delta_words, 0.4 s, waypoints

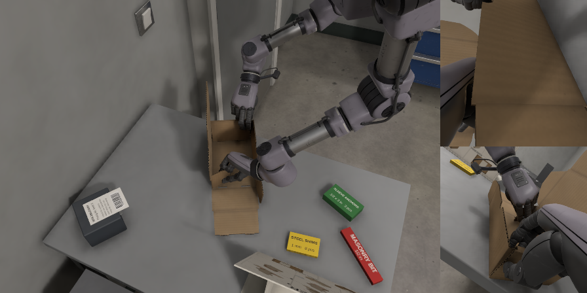R 48 956 855, -2 96 -27, -33 -26 -91, 19, tips 14 35 123, 22 68 124, 5 71 122, -12 42 63, -27 38 57. L -34 989 661, -67 73 -14, 33 12 -94, 0, tips 11 -39 124, 21 -51 125, 5 -50 124, -12 -44 55, -28 -41 51. Base. Camera 1012, -4 78 62, 100 5 0

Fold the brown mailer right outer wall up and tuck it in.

R right 9 up 1 near 4 tipnear 4 cw 12 tipright 4 close 15t502504500i500495499m500494498r500500500l500500500 L right 2 down 16 tipright 1 open 1t510463480i498518491m500516490r500501501l500500500 B500500500
